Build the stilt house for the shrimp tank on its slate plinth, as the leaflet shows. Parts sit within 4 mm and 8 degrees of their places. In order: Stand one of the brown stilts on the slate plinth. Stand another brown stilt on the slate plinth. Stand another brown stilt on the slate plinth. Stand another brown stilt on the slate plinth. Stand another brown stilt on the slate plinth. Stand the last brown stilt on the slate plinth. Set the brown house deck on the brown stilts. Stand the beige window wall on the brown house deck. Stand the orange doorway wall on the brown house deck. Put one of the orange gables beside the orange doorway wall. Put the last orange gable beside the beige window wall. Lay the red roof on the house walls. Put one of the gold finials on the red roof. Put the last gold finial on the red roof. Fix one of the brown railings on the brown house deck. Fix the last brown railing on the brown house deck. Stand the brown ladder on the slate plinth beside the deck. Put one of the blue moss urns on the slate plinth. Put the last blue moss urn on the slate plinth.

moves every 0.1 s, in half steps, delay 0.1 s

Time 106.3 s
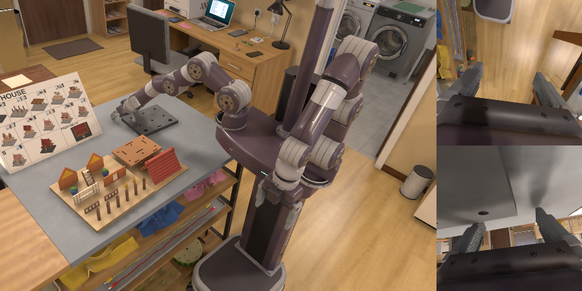C538 R400746611454571553424500435094e473661551 L555678405500600500571500430094e588572441

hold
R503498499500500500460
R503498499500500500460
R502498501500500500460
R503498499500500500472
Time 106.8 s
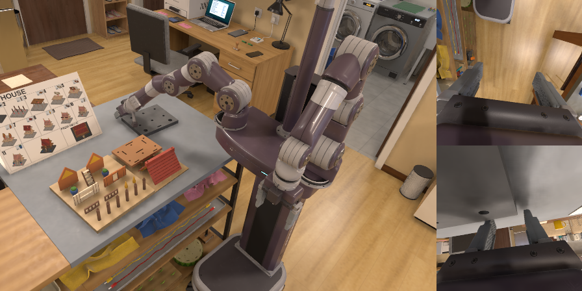C538 R400745610454571553424500435043e473661551 L556678405500600500571500430094e588572441

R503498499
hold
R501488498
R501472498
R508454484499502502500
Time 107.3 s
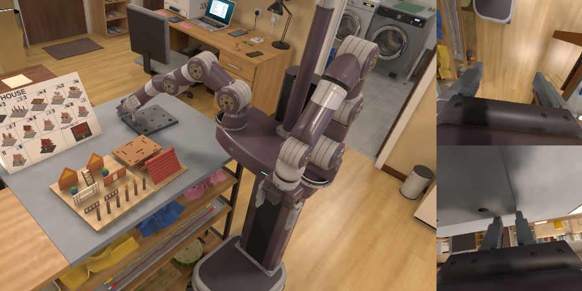C538 R400744610454571553424500435026e473660551 L556678405500600500571500430094e588572441

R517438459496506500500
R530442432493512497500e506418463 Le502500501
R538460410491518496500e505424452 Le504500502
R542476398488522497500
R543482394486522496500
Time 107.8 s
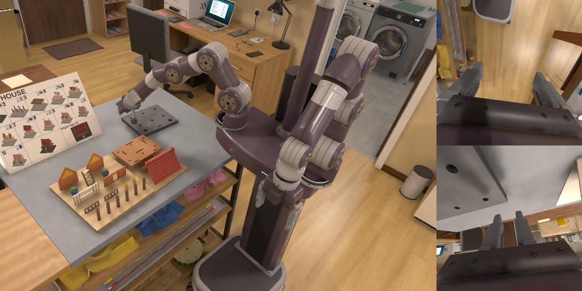C538 R407731592461575553417496445026e476640539 L556678404500600500571500430094e588572442

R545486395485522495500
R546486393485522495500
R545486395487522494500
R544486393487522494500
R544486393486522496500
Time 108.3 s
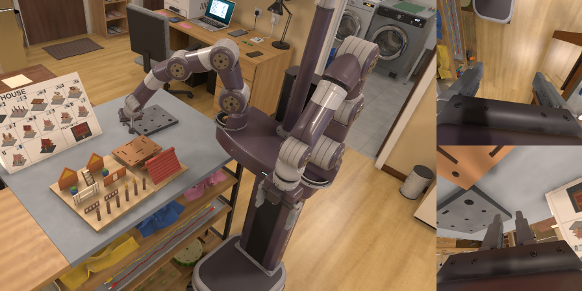C538 R418727566473582551408494461026e479630528 L556678404500600500571500430094e588572442

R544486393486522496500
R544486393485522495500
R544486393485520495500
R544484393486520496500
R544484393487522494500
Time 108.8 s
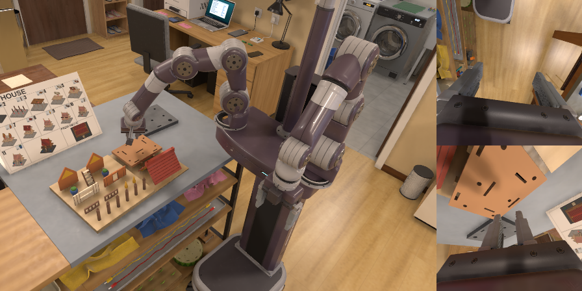C538 R429724537485588544402493480026e483621515 L556678404500600500571500430094e588572442

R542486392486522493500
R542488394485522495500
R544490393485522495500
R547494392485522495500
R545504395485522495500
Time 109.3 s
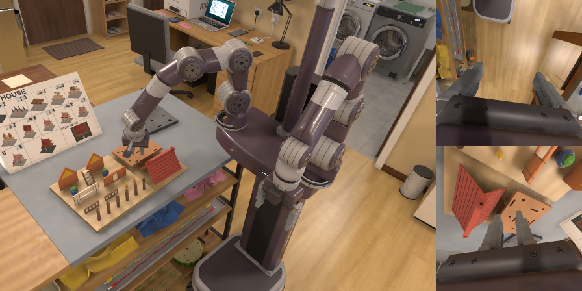C538 R440721508497594535400496501026e486616503 L556678404500600500571500430094e588572442

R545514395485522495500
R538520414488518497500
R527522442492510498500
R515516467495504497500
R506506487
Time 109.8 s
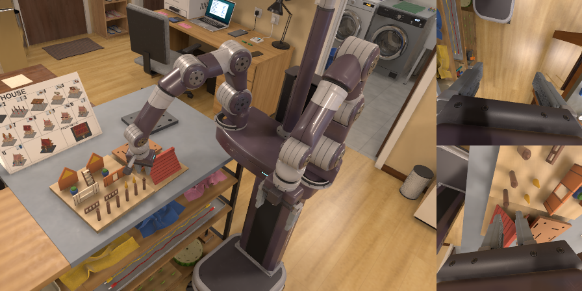C538 R449725485504596526401500516026e488618493 L556679404500600500571500430094e588572442

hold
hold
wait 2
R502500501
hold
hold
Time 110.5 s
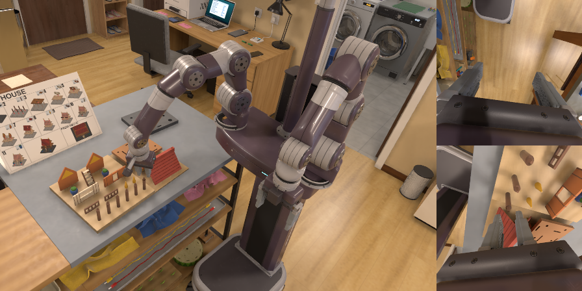C538 R449726485504597526401500516026e487618493 L556678404500600500571500430094e588572442

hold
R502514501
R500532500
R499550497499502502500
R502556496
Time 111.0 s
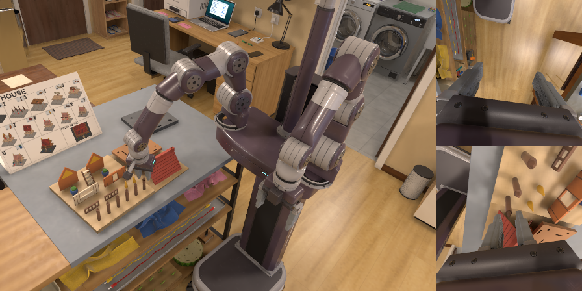C538 R449731485505597526401500516026e486621492 L556678404500600500571500430094e588572442

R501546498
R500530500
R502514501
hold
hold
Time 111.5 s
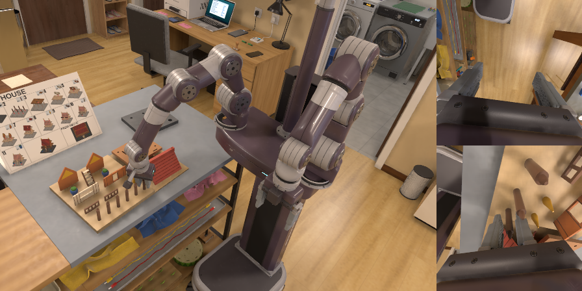C538 R449740484504597525401500517026e483629490 L556678404500600500571500430094e588572442

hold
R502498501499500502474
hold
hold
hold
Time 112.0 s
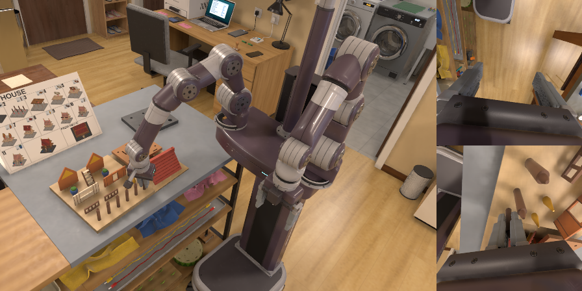C538 R449740484503597525401499517011e483628490 L556678404500600500571500430094e588572442

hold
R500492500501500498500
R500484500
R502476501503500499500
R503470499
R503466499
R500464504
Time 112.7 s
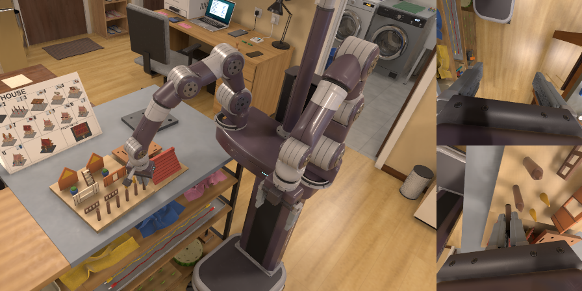C538 R449736484504596526401500517011e484625490 L556678404500600500571500430094e588572442

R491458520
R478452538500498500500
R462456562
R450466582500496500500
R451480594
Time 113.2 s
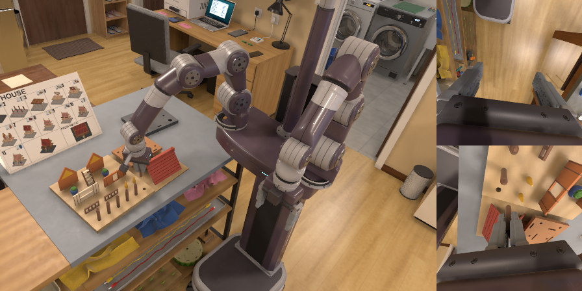C538 R443723494504597526401500516011e484617499 L556679404500600501571500430094e588572442

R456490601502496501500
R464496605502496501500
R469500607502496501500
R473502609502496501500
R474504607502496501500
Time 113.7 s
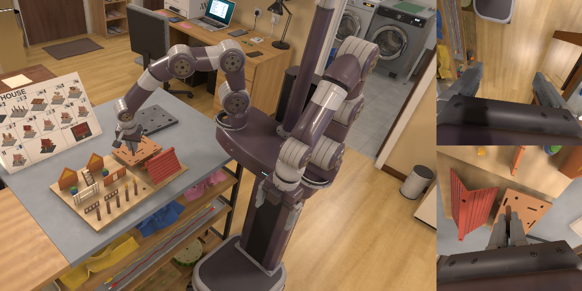C538 R432722519503597525401500512011e479617510 L556678404500600500571500430094e588572442

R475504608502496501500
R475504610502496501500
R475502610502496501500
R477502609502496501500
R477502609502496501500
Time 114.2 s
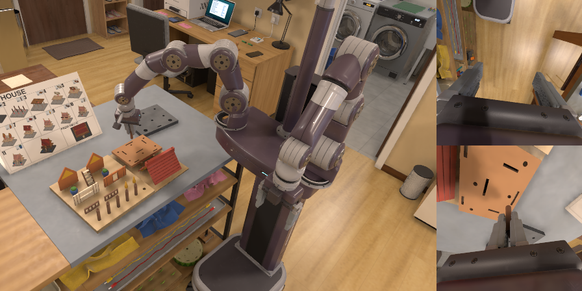C538 R425723552503597526400500509011e473621528 L556678404500600500571500430094e588572442

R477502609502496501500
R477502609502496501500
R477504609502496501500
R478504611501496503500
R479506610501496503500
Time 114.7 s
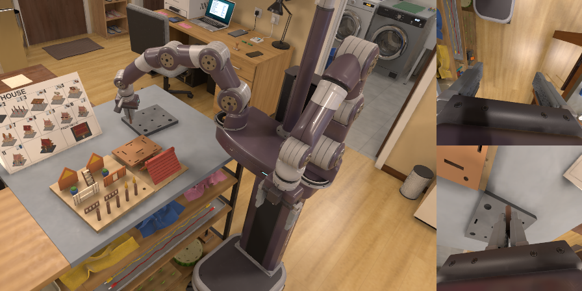C538 R418724581502597526400501505011e469630544 L555678404500600500571500430094e588572442

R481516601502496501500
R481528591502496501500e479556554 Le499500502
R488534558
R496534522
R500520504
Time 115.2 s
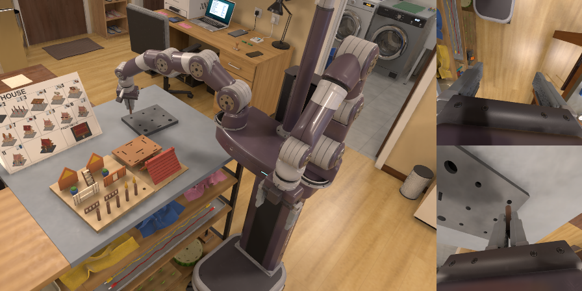C538 R414731603501597525400500503011e465643555 L555678405500600500571500430094e588572442

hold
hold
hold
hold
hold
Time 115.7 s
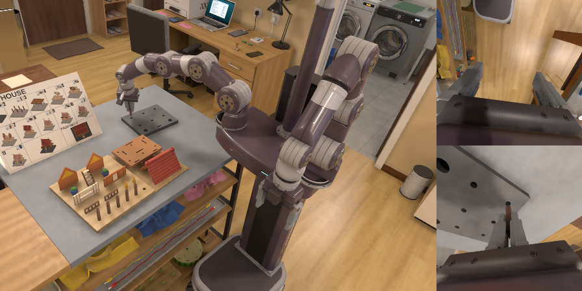C538 R414733604501597526400500503011e465644556 L556678404500600500571500430094e588572442

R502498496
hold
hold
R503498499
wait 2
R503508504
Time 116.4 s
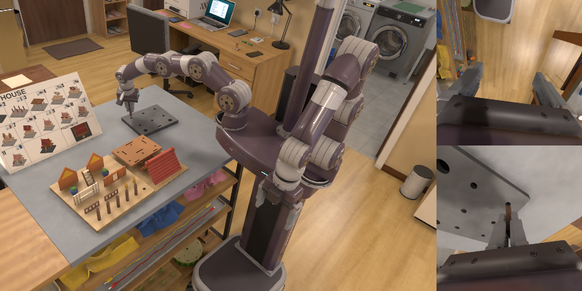C538 R414733603501597526400500503011e465644555 L556678404500600500571500430094e588572442

R504518506501500503500
R503516504
R503508499
R503506499
R503510499
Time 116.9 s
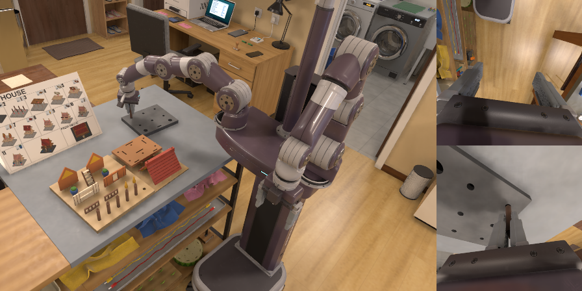C538 R414737604500596526400499503011e465647556 L556678405500600500571500430094e588572442

R503514499
R501518498
R501512498
hold
hold
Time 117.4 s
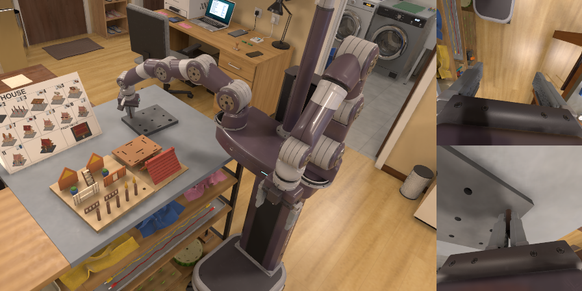C538 R414740604500596526400499503011e464650556 L556678405500600500571500430094e588572442

R503500499500498500515
hold
hold
hold
R503486499
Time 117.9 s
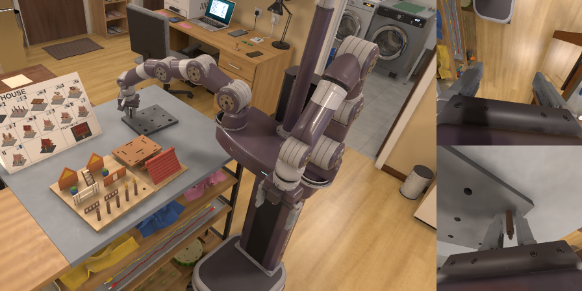C538 R414741604500596526400499502026e465650556 L556678405500600500571500430094e588572442

R503472499
R501454498
R503440499
R507434481498502499500e502434492 Le502500501
R512442451e503422475 Le501500503
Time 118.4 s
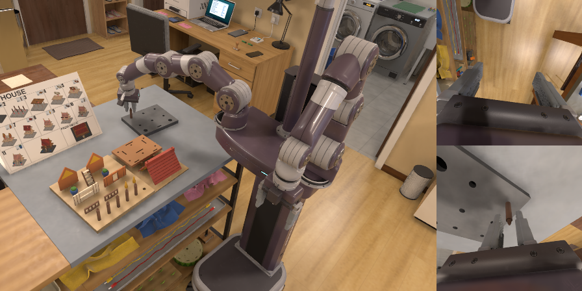C538 R414730604499596526400499502026e465638555 L556678404500600500571500430094e588572442

R520458421500502500500
R524478403500504500500
R526490393
R525496390499504497500
R525498390
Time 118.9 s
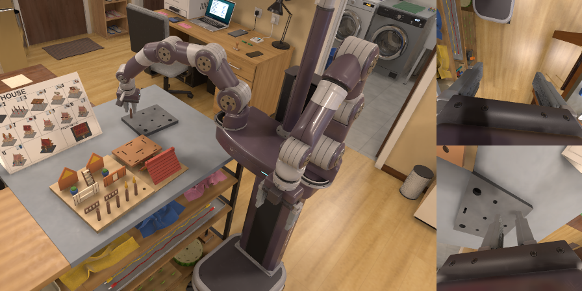C538 R418723583500596527400498504026e468624544 L556678404500600500571500430094e588572442

R525498390498504499500
R526498393
R527498391498504499500
R527500391498504499500
R526500393498504499500
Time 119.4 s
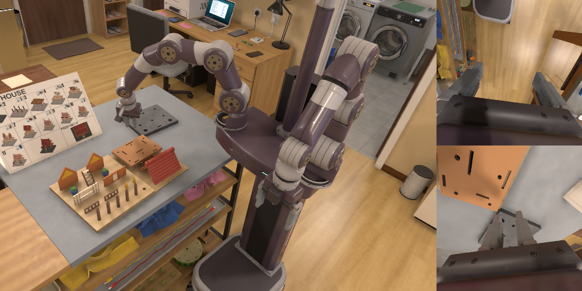C538 R425722554501596526400499507026e471616528 L556678404500600500571500430094e588572442

R525498392498504499500
R525498392498504499500
R527498391498504499500
R526498393
R529500392498504499500
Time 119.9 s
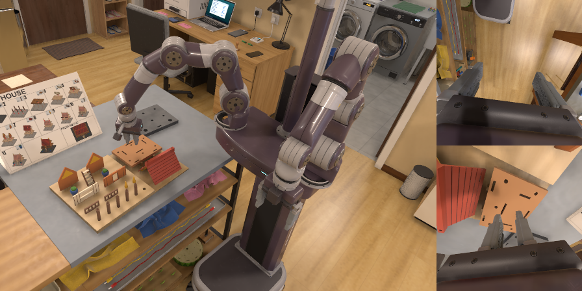C538 R432722522502597526401499511026e475612509 L556678404500600500571500430094e588572442

R527500391
R526498393498504499500
R526500393
R526504393497504501500
R527510397497504501500
